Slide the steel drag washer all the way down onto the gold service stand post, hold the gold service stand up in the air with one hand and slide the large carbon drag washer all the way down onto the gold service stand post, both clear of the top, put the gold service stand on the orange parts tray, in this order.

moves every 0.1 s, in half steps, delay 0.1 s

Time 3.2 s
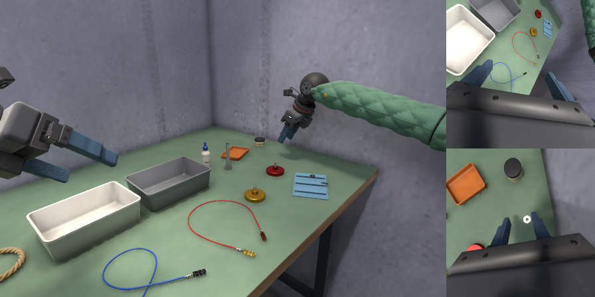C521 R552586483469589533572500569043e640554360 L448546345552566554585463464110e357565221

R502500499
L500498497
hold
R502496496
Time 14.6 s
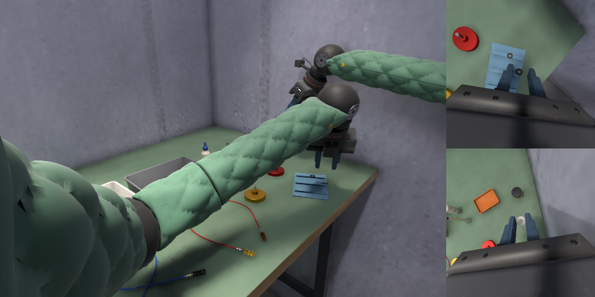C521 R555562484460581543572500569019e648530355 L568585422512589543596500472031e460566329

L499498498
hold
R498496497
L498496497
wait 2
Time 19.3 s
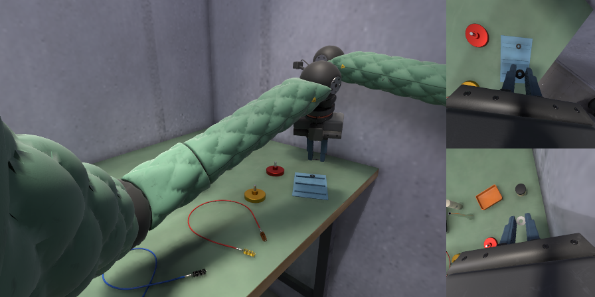C521 R550564475458582539568499574019e650532353 L553574415516595526589498454019e447560329

R453520405496478495500 L409466456508518494500
R448522399496478495500 L408464454508518494500e407504453
R448522399496478495500 L408466454508518494500e411504449
R450522400495478494500 L409466456508516494500
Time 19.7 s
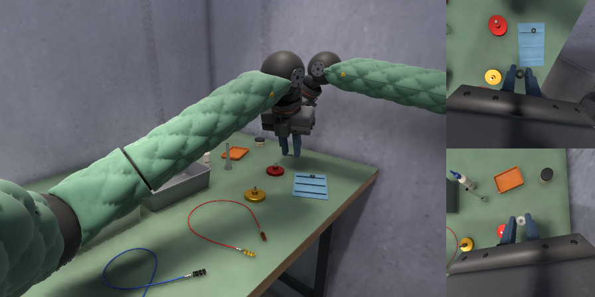C521 R542568457456584532557498582019e655537349 L536568407522593529583498444019e426561319

R450524397495476494500 L406466456508516494500
R450520400496476495500 L409464456508518494500
R450522397496478495500 L409464456508518494500
R450522397495478494500 L412466456508518494500
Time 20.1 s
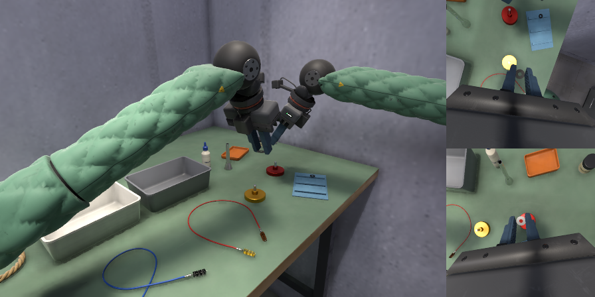C521 R530575433455587522541499591019e656541347 L514560397531589532574499433019e405558306

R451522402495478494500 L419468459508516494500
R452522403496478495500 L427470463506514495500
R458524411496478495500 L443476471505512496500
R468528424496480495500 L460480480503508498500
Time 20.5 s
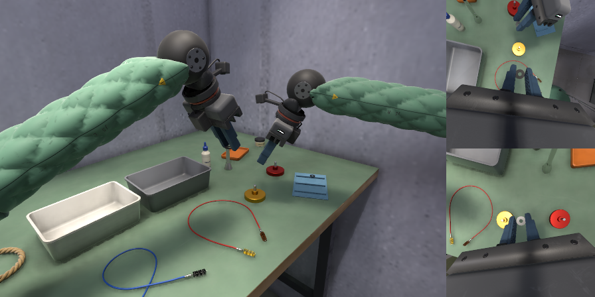C521 R520579415456589514528499596019e654544346 L499555390537586534567500426019e390553293

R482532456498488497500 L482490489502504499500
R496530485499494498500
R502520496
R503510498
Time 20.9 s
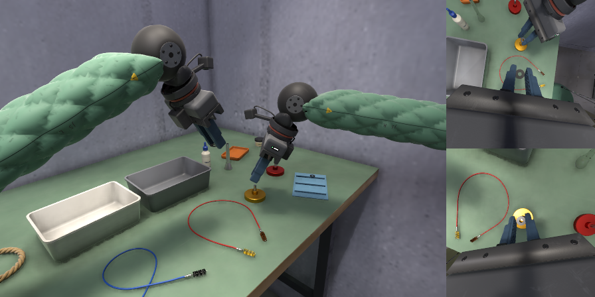C521 R517586407457590508519500598019e653547345 L495553388539586534565500424019e388552291

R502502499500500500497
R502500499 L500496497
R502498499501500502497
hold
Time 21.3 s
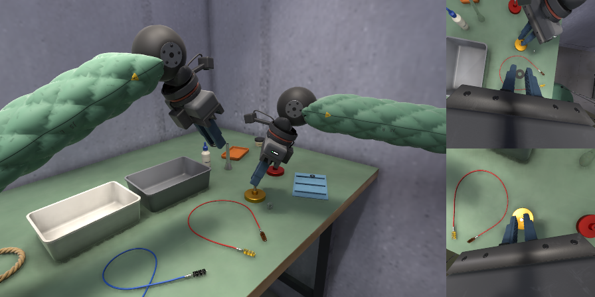C521 R517587407457590508519500598012e653547345 L495553388539586533565500424019e388552290

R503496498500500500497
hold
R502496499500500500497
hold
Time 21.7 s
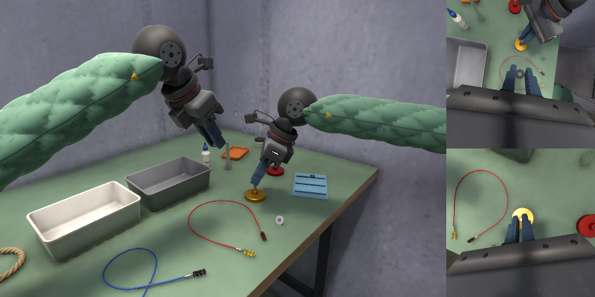C521 R517587407457590508519500598000e653547345 L495553388539586533565500424019e388552291

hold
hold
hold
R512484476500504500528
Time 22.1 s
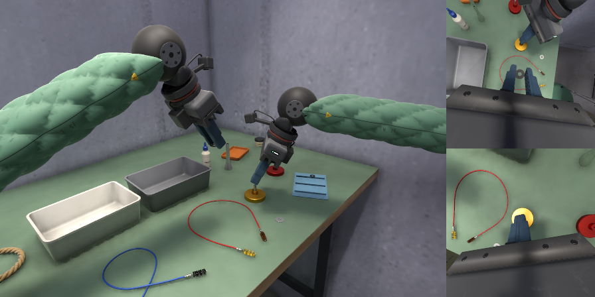C521 R517587407457590508519500598000e653547345 L495553388539586533565500424019e388552291

R521474452499508498500
R531478431500510497500
R533492420500510497500 L503496498
R534500419498510497500
